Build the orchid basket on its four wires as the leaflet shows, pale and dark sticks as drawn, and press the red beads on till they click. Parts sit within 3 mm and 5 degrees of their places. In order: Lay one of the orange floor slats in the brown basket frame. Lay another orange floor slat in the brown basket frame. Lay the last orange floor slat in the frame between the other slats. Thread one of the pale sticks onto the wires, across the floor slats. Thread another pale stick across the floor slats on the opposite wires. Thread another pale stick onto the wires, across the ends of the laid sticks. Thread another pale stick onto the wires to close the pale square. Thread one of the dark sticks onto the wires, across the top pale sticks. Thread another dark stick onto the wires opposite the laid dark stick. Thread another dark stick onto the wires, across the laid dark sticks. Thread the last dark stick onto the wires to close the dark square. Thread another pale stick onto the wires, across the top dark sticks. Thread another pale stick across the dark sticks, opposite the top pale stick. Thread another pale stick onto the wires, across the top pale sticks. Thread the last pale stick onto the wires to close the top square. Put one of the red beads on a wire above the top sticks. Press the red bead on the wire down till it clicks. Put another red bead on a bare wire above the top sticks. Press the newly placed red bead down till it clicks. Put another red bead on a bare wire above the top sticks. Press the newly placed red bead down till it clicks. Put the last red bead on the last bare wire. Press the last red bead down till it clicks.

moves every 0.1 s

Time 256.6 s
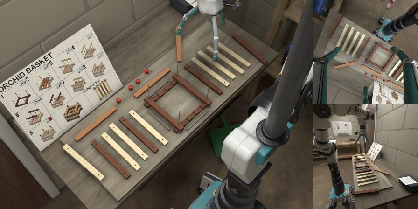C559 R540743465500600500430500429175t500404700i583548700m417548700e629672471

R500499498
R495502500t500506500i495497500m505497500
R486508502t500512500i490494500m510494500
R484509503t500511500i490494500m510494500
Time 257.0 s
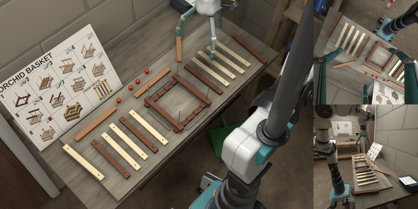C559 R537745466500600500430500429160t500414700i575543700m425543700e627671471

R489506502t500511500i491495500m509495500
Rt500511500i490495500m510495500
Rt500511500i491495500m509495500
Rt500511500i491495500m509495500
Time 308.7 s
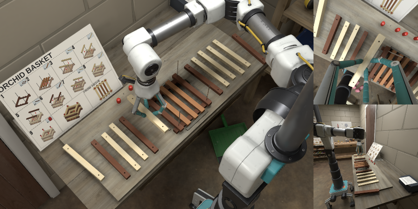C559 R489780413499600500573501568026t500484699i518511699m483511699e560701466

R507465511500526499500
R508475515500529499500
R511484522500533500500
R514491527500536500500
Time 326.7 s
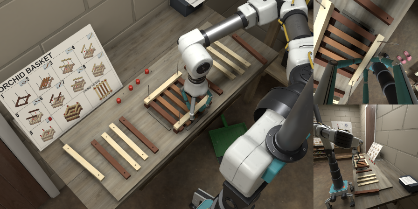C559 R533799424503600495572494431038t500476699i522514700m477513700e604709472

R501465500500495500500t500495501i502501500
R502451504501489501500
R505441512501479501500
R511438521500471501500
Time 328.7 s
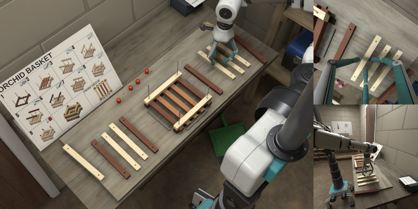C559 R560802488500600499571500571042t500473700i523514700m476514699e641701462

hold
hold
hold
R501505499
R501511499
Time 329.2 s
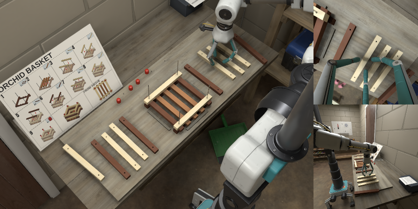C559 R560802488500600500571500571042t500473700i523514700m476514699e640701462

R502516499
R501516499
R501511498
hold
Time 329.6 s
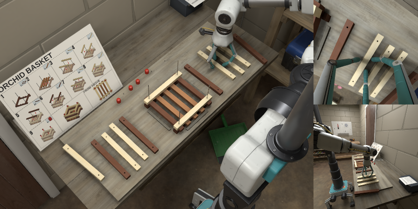C559 R560808488500600500571500571042t500473700i523514700m476514699e639703462

hold
hold
Rt500507501i494496500m507496500
Rt500511498
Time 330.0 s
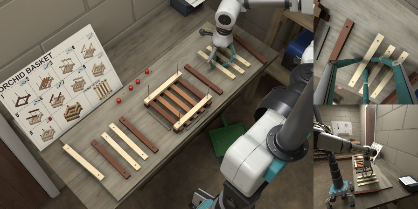C559 R560809488500600500571500571033t500478700i520512700m480512699e639703462

Rt500512498
Rt500513496
Rt500513496i498497499m502497500
Rt500514495i497494498m503494499
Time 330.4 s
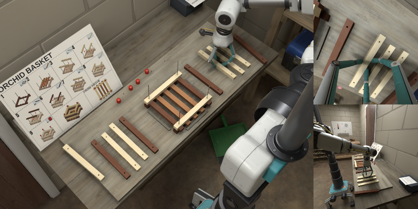C559 R560808488500600500571500571027t500485698i518514700m482514700e639703462

R500499499t500513496i496491497m504490499
Rt500513496i496487497m505487498
Ri495485497m506485497
Ri494485496m506485496
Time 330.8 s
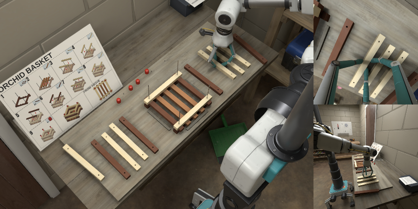C559 R561809488500600500571500571026t500484698i518511700m483511700e639703462

hold
hold
R499491498
R498481497
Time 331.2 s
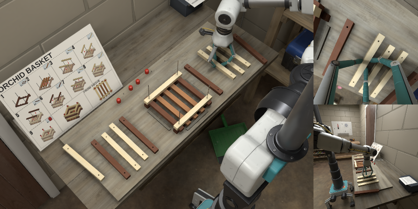C559 R560807488500600500571500571026t500483699i518510699m483510700e639703462

R493465491
R487453482
R477447471
R469447462
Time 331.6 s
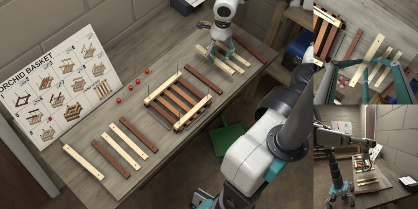C559 R555791481500600500571500571026t500483699i518510699m483510700e640700462

R463451455e482491510
R461455451e473490513
R461461451
R464467455
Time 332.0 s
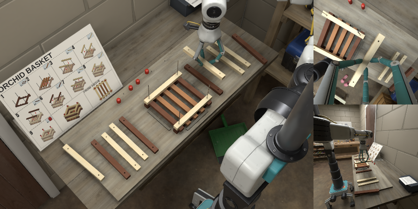C559 R541776464500600500571500571026t500483699i518510699m483510700e631696466

R472475465
R482483476
R491491486
hold
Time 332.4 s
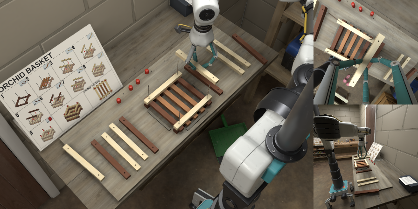C559 R535771456500600500571500571026t500483699i518510699m483510700e622695469

hold
hold
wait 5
R499499498
R498500496501500499500
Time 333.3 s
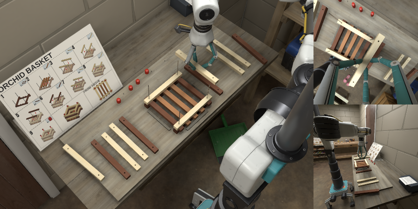C559 R535771456500600500571500571026t500483699i518510699m483510700e622695469

R496501495
R495502494501500498500
R495502493501500498500
R495502493502500498500
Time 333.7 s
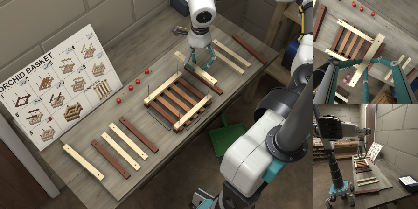C559 R533772455502600501571498571026t500483699i518510699m483510700e619695470

R496502493502500498500
R497503495
R498505497
R500506498
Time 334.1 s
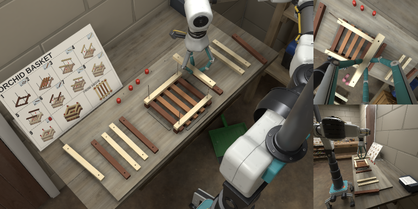C559 R532773454504600503571495571026t500483699i518510699m483510700e616696471

R500506498
R500505498
R500505499
R500504499
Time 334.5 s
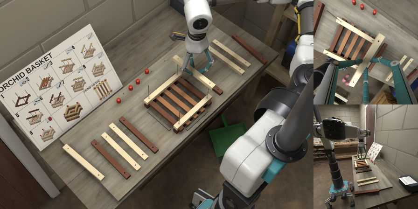C559 R532776454504600503571495571026t500483699i518510699m483510700e615697471

hold
hold
hold
R500505498
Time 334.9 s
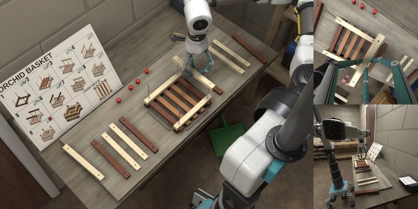C559 R532777454504600503571496571026t500483699i518510699m483510700e615697471

R500513498
R500525498
R500533499
R500537498e499512499
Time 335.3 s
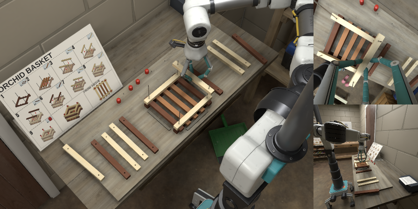C559 R532786454504600503571495571026t500483699i518510699m483510700e615700471

R500536498e498511499
R500528498e499509499
R500519498500500500500e499507499
R500508499
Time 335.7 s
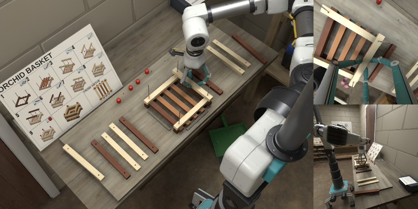C559 R532796454504600502571495571026t500483699i518510699m483510700e613703471

hold
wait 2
Rt500508498i499500500m500500499
Rt500499500i500500501m500500501
Ri501500500m499500500
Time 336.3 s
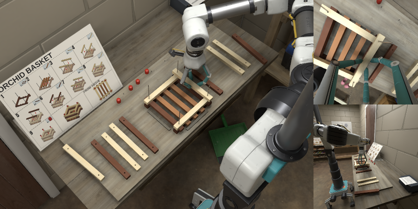C559 R532796454504600502571495571029t500481699i518512700m482512700e613704471

Rt500498500i502499499m499499500
R501498500t500498500i502500499m498500499
R502497500t500498500i503501500m497501500
R502492500t500494500i505503500m495502500
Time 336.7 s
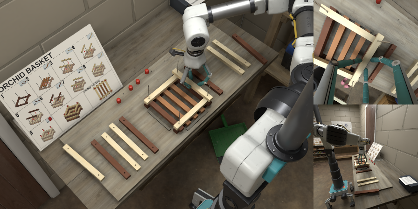C559 R533796454504600502571495571034t500478699i521512699m480512700e614703471

R500484498i503502500
R494473493
R486464486t500499500
R473464475500500500500
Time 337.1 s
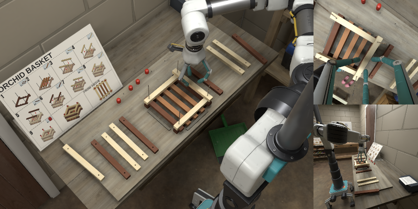C559 R530786452504600502571496571041t500473699i523514699m476514700e613701471

R461471464
R452482456499500501500t500499500e444495505
R448491453e439500502
R448498452e437503498
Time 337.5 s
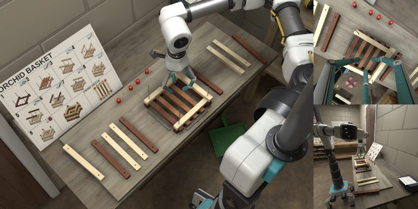C559 R513781437503600502571497571042t500473699i523514699m476514700e593699473

R448502452499500501500e436507493
R449506452
R449508452500500502500
R449511452500500502500
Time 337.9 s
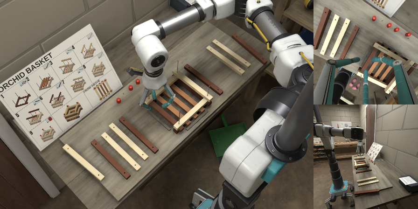C559 R494783420502600501571498571042t500472699i523514699m476514700e568702469

R449513453
R450518454499500502500
R453523457
R461530463
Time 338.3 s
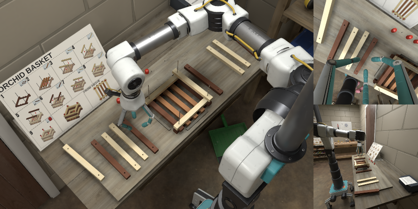C559 R476790403501600500571499571042t500472699i523514699m476514700e547707459

R471534472
R483530483
R493523492
R498512497
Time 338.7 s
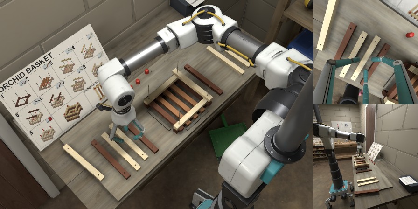C559 R470801398501600500571499571042t500472699i523514699m476514700e539714452

R500505499
R500500499500500501500
hold
hold
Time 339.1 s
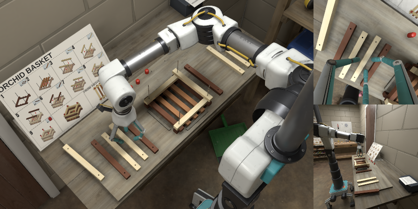C559 R470802398500600500571500571042t500472699i523514699m476514700e539715452

R502506499
R503513499
R503518498
R501517498
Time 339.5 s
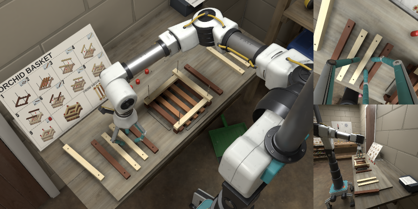C559 R471806398500600500571500571042t500472699i523514699m476514700e540717452

R500511498
R500505499
hold
hold
hold
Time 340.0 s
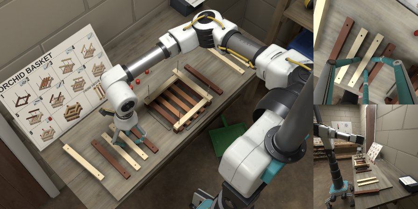C559 R471809398500600500571500571042t500472699i523514699m476514700e540718452

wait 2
Rt500506501i494496500m507496499
Rt500510499
Rt500511499m505497500
Rt500512497
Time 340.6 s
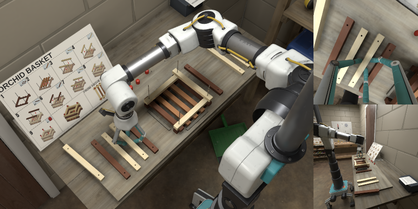C559 R471809398500600500571500571028t500481699i518511699m482511700e540718452

Rt500512497i498498500
Rt500512496i497496500m502496499
Rt500510497i497493500m503493499
Ri496490499m503490498
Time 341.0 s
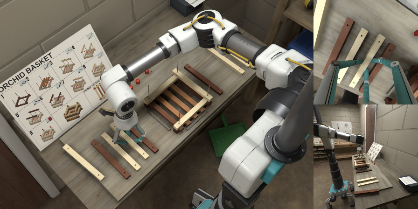C559 R471808398500600500571500571027t500484698i518513701m482513700e540718452

Ri496488498m504488497
Ri496486496m504486496
hold
hold
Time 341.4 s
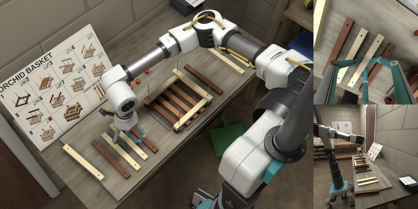C559 R471809398500600500571500571026t500481699i517509699m482508699e540718452

hold
R500492498
R500484499
R501470500
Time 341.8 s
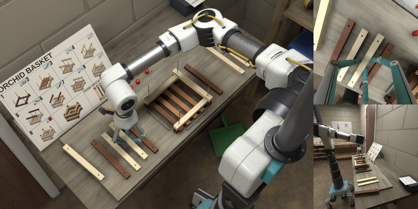C559 R471805398500600500571500571026t500481699i517508699m482508699e540717452

R503457502
R508445505
R514439510
R523440517
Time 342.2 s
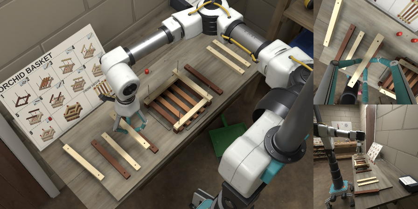C559 R474786401499600500571500571026t500481699i517508699m482508699e542708456

R531446524e533469523
R540458532e545474526
R546470537
R549480540
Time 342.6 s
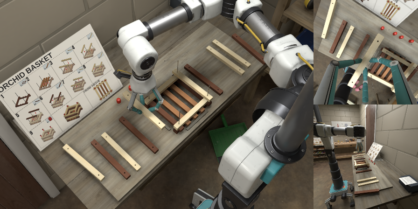C559 R489772413499600500571501571026t500481699i517508699m482508699e557698465

R550485541
R545490537
R538495530
R526501520
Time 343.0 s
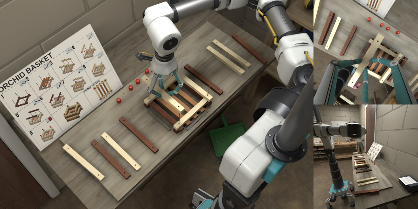C559 R504769427499600500571501571026t500481699i517508699m482508699e579697472

R515505511
hold
R502502500
hold
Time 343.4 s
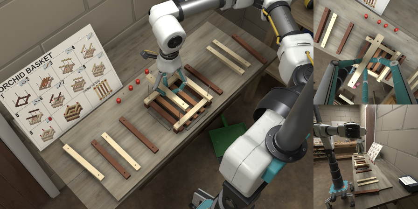C559 R507771429500600500571500571026t500481699i517508699m482508699e584697472

hold
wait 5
R499499498
R497500496500499500500
R496501495500499501500
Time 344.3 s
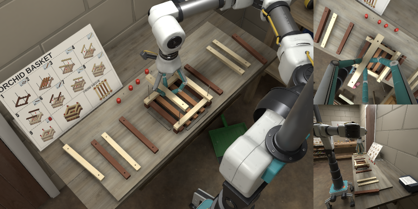C559 R507771428500600500570500571026t500481699i517508699m482508699e583698472

R495502494
R496502494
R496502494
R496502494500499501500
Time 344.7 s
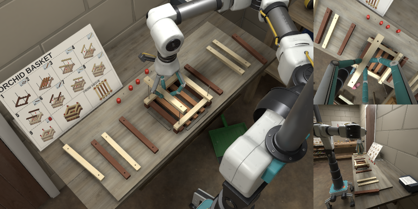C559 R505772427499600500570501571026t500481699i517508699m482508699e582698472

R496502495
R498503496
R499504497
R500506498
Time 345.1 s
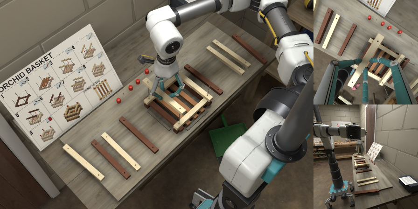C559 R504774426498600500570501572026t500481699i517508699m482508699e581699472

R500506498
R500506498
R500505498
hold
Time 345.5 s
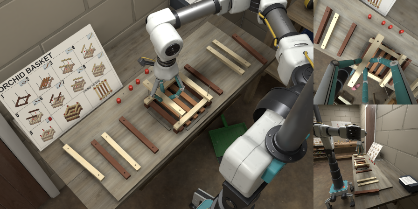C559 R504776426498600500570502572026t500481699i517508699m482508699e581700472

hold
R500499499
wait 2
R500506498
R500514498
R500526498
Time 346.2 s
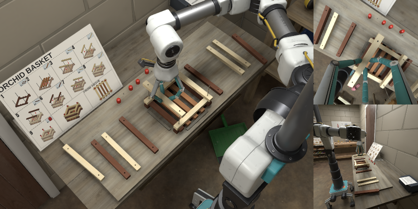C559 R504778426498600500570501572026t500481699i517508699m482508699e581702472

R500534498e502513499
R500538499
R500536499
R500528499
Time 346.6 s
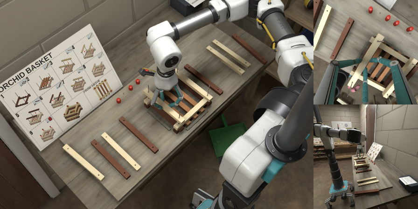C559 R504791426499600500570501572026t500481699i517508699m482508699e580707471

R500518498
R500509498
hold
hold
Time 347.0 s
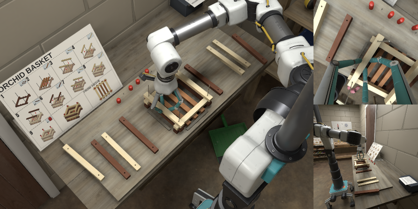C559 R504797426498600500570501572026t500481699i517508699m482508699e580710471

hold
Rt500510497i500501500m500502500
Rt500503499m500501500
Rt500499500i500499500m500499500
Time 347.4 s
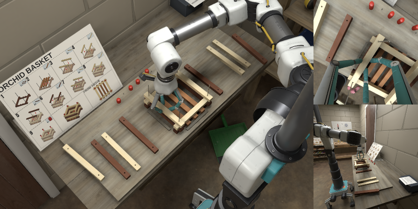C559 R504797426498600500570501572028t500481699i517511700m482511699e580710471

Rt500497501i501498500m499498500
R500498499t500497500i502499500m498499500
R500497499t500498500i503500500m497500500
R500492499t500495500i506503500m495502500
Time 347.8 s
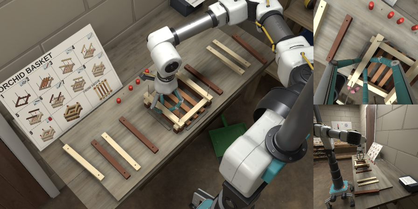C559 R504796426498600500570501572033t500477699i520510700m479510699e580709471

R502486500m496503500
R508478507
R517475516
R529477529i500501500m500501500
